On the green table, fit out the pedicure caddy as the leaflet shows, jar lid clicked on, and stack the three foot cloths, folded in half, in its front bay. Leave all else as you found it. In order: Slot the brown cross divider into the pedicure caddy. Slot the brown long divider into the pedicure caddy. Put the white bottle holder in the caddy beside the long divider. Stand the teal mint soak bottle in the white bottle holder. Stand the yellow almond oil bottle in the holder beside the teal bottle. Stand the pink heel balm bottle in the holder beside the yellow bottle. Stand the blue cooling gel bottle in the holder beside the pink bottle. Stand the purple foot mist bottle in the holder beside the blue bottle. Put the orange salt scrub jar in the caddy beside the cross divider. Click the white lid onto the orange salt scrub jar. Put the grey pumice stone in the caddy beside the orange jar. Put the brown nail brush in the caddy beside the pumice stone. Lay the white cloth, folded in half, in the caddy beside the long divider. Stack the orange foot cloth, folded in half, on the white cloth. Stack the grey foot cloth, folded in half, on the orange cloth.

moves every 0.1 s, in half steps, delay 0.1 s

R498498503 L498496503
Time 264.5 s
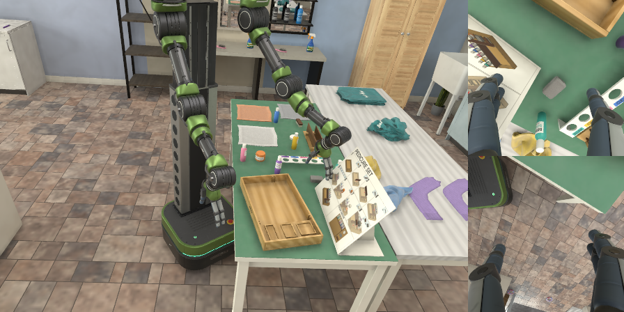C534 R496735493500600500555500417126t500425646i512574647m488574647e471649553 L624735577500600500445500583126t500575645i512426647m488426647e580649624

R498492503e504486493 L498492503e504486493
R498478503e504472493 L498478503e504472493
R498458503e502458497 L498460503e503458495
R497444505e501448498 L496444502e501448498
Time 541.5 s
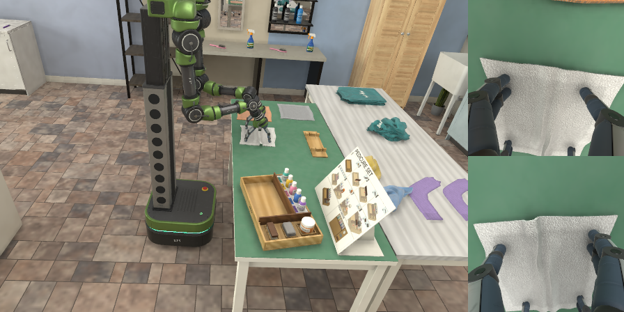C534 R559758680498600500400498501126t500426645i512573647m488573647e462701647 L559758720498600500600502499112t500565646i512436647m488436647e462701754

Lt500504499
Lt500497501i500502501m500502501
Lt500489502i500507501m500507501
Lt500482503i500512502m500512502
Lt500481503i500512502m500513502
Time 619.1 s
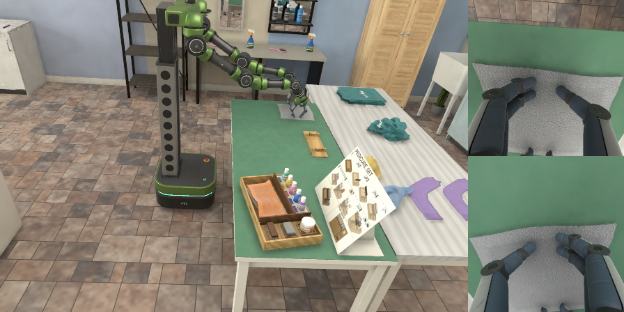C534 R634758769497600500400497502030t500476645i512523646m488523646e533689754 L634758816498600500600502499030t500524646i512477647m488477646e533687834

hold
hold
hold
Rt500503500i500496500m500497500 Lt500496500i500505500m500504500
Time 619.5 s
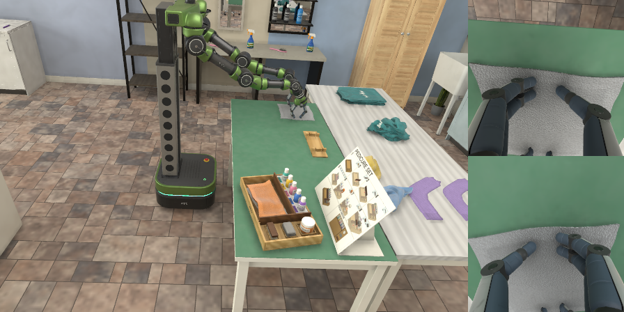C534 R634759769497600500400497501030t500476645i512523646m488523646e534689754 L634759816499600500600501498030t500524646i512477647m488477646e534686834

Rt500504500i500495500m500496500 Lt500495500
Lt500495500m500504500
Rt500504500i500495500m500496500 L496502500t500494499i500506499m500505500
Rt500505500i500495500m500496500 Lt500494499i500507499
Ri500495500m500496500 Lt500495500m500505500
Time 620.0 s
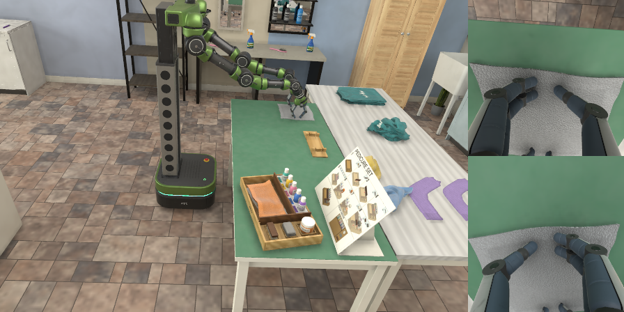C534 R634759769497600500400497502025t500478645i512520647m488520646e534689754 L634759816498600500600502499024t500520646i512478647m488481646e534686834

R494504498t500505500i500494500m500496500 Lt500495500i500501499m500505500
Rt500506500i500494500m500496500 Lt500496500m500505500
Ri500494499m500495500 Lt500495500m500506500
Rt500501499i500493499m500495500 Lt500494500m500507499
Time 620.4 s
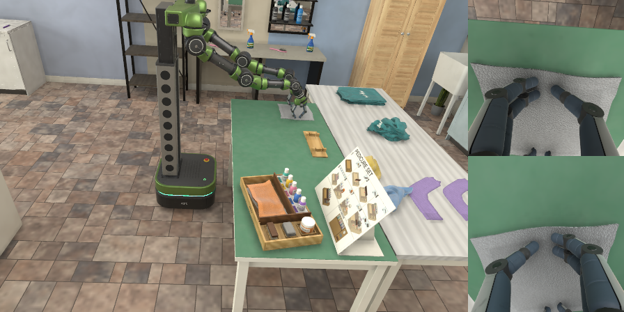C534 R634759769497600500400497501018t500480646i512516647m488516646e534688754 L634759816498600500600502499017t500516646i512479647m488484647e534685834

Ri500493499m500495500 Lm500503499
Rm500495500 L496502502t500494499
Ri500494500m500495500 Lt500493499
Ri500494500m500495500 Lm500502499
